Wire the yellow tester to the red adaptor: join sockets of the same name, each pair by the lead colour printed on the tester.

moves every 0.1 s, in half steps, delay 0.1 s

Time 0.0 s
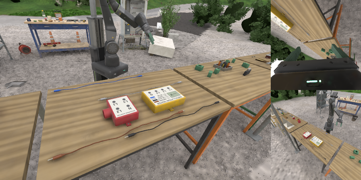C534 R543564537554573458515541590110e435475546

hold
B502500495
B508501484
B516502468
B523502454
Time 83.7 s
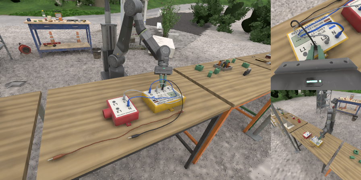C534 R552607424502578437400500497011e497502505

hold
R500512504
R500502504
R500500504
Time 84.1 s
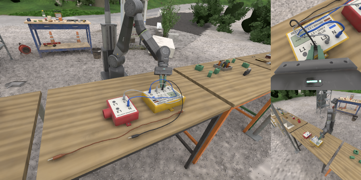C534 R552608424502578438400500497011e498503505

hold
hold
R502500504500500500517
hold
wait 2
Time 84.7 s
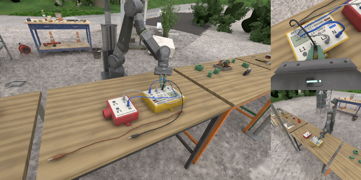C534 R552608424502579439400500497011e498503505

hold
hold
R501490510
R499470524
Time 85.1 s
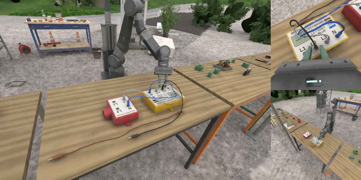C534 R552608424502579439400500497028e497503505

R499446542500498504500
R498426558501494508500
R494416556500490516500
R487414541501484524500
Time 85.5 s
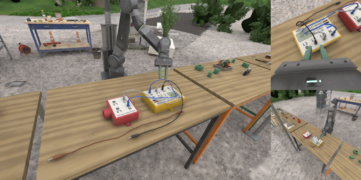C534 R551594434501579439400496493028e489499513

R481426508503480530500
R472446465502478532500
R465468434502478532500
R466482428505478531500
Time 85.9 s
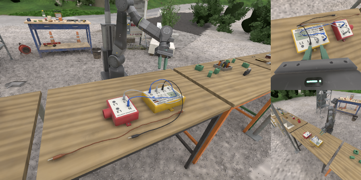C534 R546579431493579440406474478028e482497517

R469488430505478531500
R471490432504478533500
R473494435504478533500
R475496435507478531500
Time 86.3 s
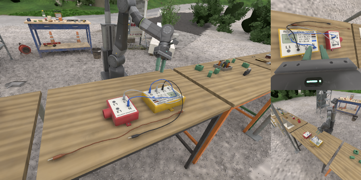C534 R539576415484579442420455461028e486499511

R475498437507478531500
R475498439509478531500
R477498439509478529500
R477500439509478529500
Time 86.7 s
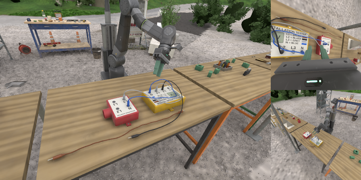C534 R533576401475579444440442445028e491501503

R476500441511478531500
R476502441511480531500
R478504441511480529500
R478504441513480530500
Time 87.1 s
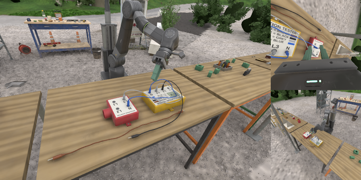C534 R527576386466577446464436432028e496505493

R476504443515480530500
R476508443515480530500
R476512441515480530500
R478514441515482528500
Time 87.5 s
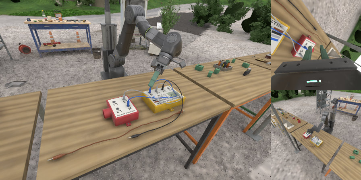C534 R522577373457575449489440421028e500511482

R478518443517482528500
R476522445517482530500
R478526445519482528500
R478530445519484528500
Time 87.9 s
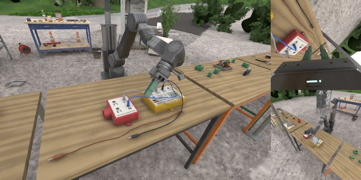C534 R516581360448571452513452413028e505520470

R480540447521484528500
R479548449521484526500
R481556456521484526500
R482566462523486527500
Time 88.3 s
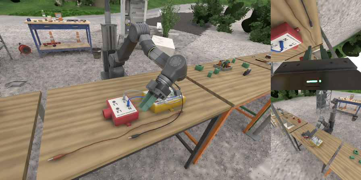C534 R511590347439567457532471410028e509532457

R487574470523488525500
R490580481524488521500
R493574489518490516500
R496558498511494511500
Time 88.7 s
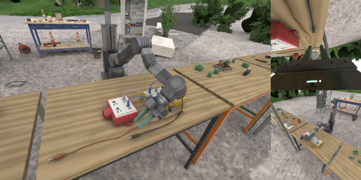C534 R508607341432563463544495410028e512547446

R500536502505498507500
hold
hold
hold
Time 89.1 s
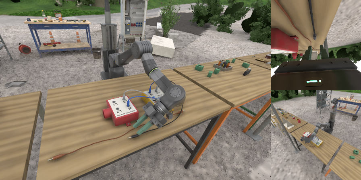C534 R508613340430562465545500411028e514553443

hold
R499522506500498500500
R497540506500496498500
R500544504
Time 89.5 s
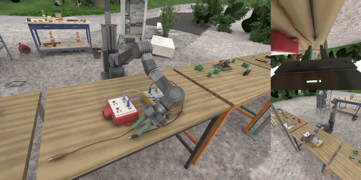C534 R508617341430562464546500411028e514553443

R500538504
R502528504
R500518504
hold
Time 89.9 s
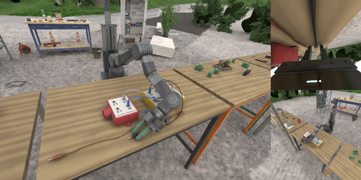C534 R508624341431562464547500412028e514555442

hold
R500504504500500500472
hold
hold
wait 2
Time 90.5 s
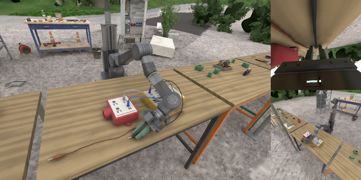C534 R508624341431562463547500412012e514555442

hold
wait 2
R500480502496500498500
R500456504493500493500
R497438508484500484500
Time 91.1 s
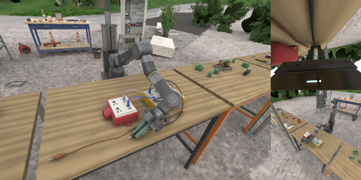C534 R508621341432562462547498412011e514554443

R495436509476500477500
R493438511475502473500
R492448513477502471500
R490456515479504472500
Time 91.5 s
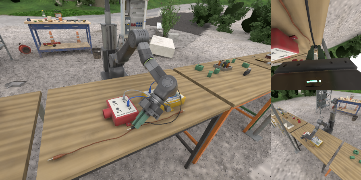C534 R506608342443566452544475413011e508539450

R488460515479504470500
R488464517481504468500
R486468519483504468500
R488472521486504466500
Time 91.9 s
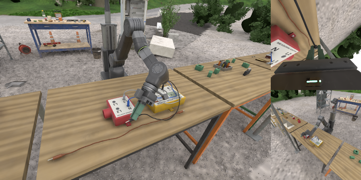C534 R504599345457570443532453418011e500526459

R486474521488506466500
R485476523490506467500
R485478523490506465500
R483480522492508465500
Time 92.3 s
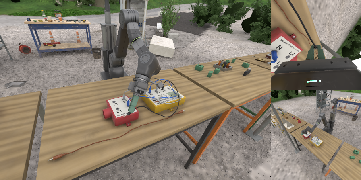C534 R500593349474574438515439422011e492516467

R485484525496508465500
R485486525498508464500
R483488524498508464500
R483490526500508464500
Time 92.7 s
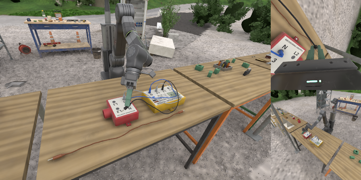C534 R497590353491576436492435424011e485510475

R483492526502508464500
R485494528504508466500
R485496528506510466500
R483498526508510465500
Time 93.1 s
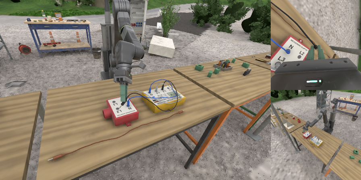C534 R493588359508577437471442424011e479506481

R483502526510510465500
R485504527514508467500
R485506528516508468500
R485510527516510468500
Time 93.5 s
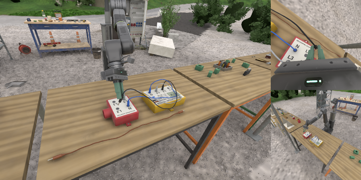C534 R489589364524578443452458423011e474504485

R485514527517510470500
R487520527519510470500
R487524525521510470500
R490530521521508474500
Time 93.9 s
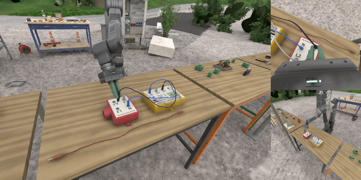C534 R485592369538578451438482424011e469503485

R492536519519508478500
R496538514513506487500
R497536508507502495500
R499522506
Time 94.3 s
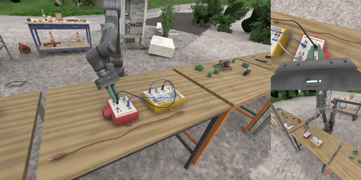C534 R484599372547578458433500426011e467505480

hold
R502500504
hold
hold
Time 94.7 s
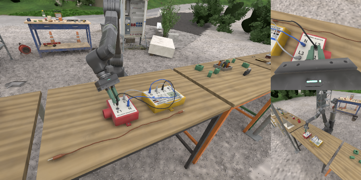C534 R483601372547578458433500426011e466506479

hold
R502500502
hold
R502500502
hold
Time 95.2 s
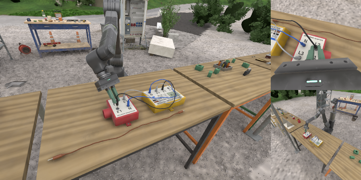C534 R483601372547578458433500426011e466506479

R502500502
hold
R502502502
R502506504
R502510504
R502512502
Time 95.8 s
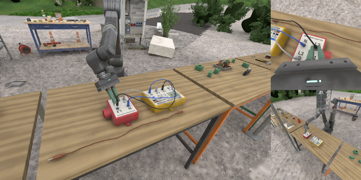C534 R484602372547578458433500426011e466506479

R502512502
R502510502
R502508504
hold
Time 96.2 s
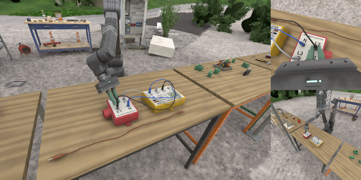C534 R484604372547578458433500426011e467506477

hold
hold
R502508502
R502516502
R502520502
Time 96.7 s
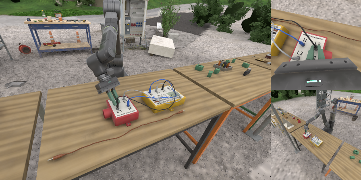C534 R484605372547578458433500426011e466507477

R502520502
R502522502
R502526502
R502522502
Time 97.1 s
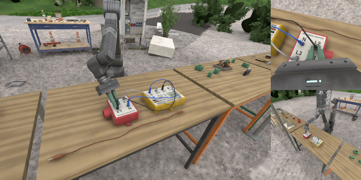C534 R484608372547577458433500426012e466507475

hold
R502512502
R502504502
R502500502
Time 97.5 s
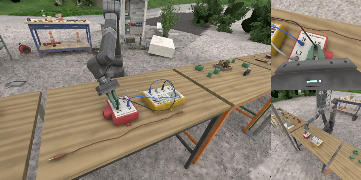C534 R484608372548577457433500425011e466507475

hold
hold
R500500504500500500516
hold
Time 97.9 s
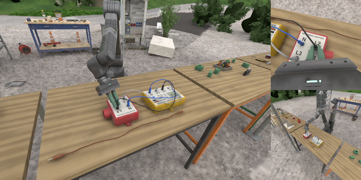C534 R484608372547578458433500426011e467507476

hold
hold
R502500502
hold
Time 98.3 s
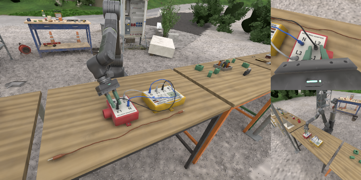C534 R484608372547578458433501426027e466507476

R495490508
R484470518
R471446529496500504500
R462428538491498507500
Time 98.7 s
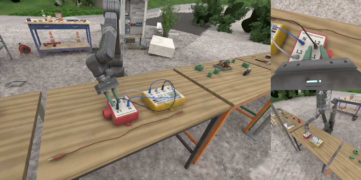C534 R482605373547578458433500426027e466506478

R456422537485494512500
R455426529478490520500
R457442507475490523500
R458458477475490527500
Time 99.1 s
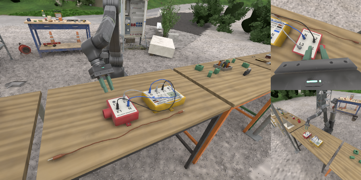C534 R472589380542577451437485424027e464500494

R459476455477490530500
R464488448479490530500
R470496446478492532500
R474498447480492532500
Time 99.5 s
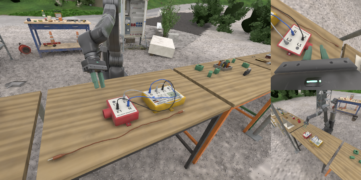C534 R463582372530575441449460424027e463500494

R475502451484492534500
R477504451486492535500
R479504451486494537500
R479506453488494537500
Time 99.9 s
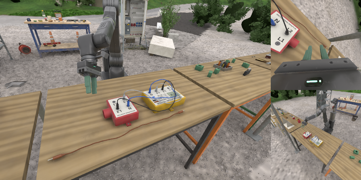C534 R457582360515573433468440427027e464502487

R481506456492494537500
R479506455494494538500
R481508456496494538500
R481510456498494538500
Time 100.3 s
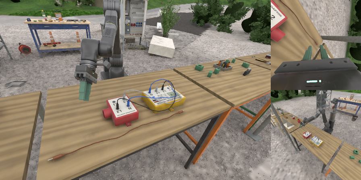C534 R452583349498570429490429430027e466506478

R481508458500496538500
R480510460502496538500
R480512460506496539500
R480514460508496537500
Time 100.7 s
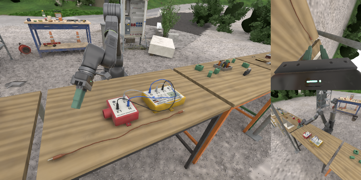C534 R447585339481568429514430430027e468511468

R480514460510496537500
R480518460512496538500
R482522462512496536500
R482524462514496534500
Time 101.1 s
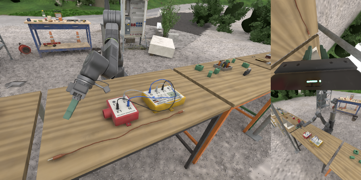C534 R443589329464566434534444425027e470520457

R482526464518496534500
R482534464521498532500
R483540468521498530500
R485546470523498531500
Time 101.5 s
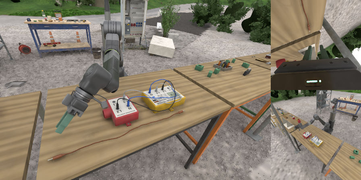C534 R438595320449564442548465420027e472532444

R489552477523498529500
R490558485523498525500
R493554493520498518500
R496546500513500511500
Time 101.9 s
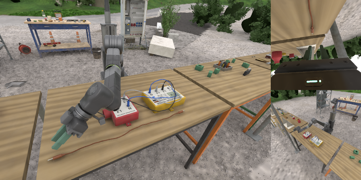C534 R435606314437561453554492416027e474548433

R500530502505500507500
R500512504
hold
hold
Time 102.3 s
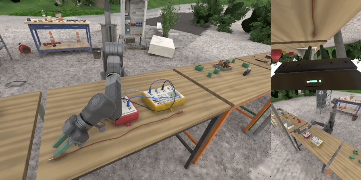C534 R435613313433560456555500416027e475554429

hold
R499520506498504500500
R499540508498508500500
R499546506500506502500
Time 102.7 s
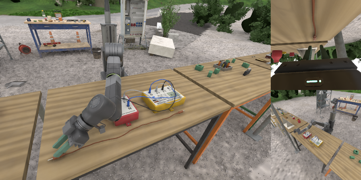C534 R434616313433560457553500415027e475555429

R501536506
R501528506500502500500
R500516504
R500508504
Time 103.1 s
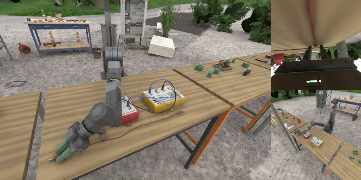C534 R434624313431560459551500414027e475559427

hold
hold
R501504506500500500472
hold
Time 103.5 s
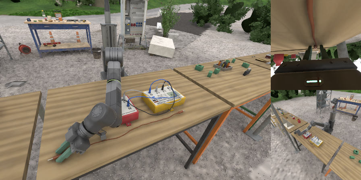C534 R434624313431560459551500414027e475560426

hold
hold
hold
hold
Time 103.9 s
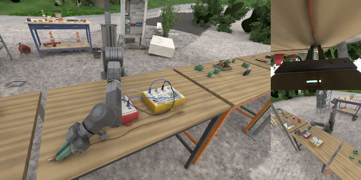C534 R434624313431560459551500414012e475560426

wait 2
R502478504498500498500
R502450504494500495500
R504420504485500486500
R506410505479502475500
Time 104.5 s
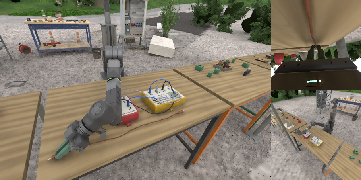C534 R434619313432560458551498414011e475557428

R507410507477502471500
R511418511477502469500
R512424515477504467500
R516428520479504468500
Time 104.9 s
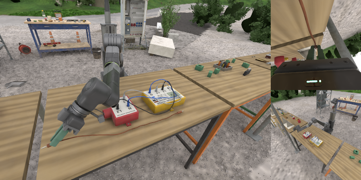C534 R436600314444565449547473416011e472542436

R517436526483504468500
R519438530486504466500
R522444535486506464500
R526450541488508464500
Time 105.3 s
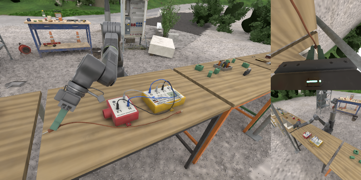C534 R439585318460570441534451420011e470529446

R527456547490508465500
R529460551492508463500
R530468556494508463500
R534474558496508463500
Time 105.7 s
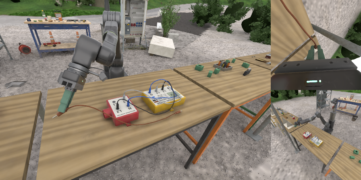C534 R445575328476573436514438423011e469518459

R536482560498508464500
R535486564500510464500
R535492566504510462500
R537496566504510462500
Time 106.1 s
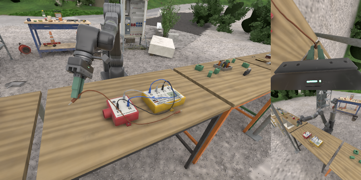C534 R452571340492576435490435425011e468509472

R537500566506510464500
R537502568508510465500
R538506571510512465500
R538508573512512465500
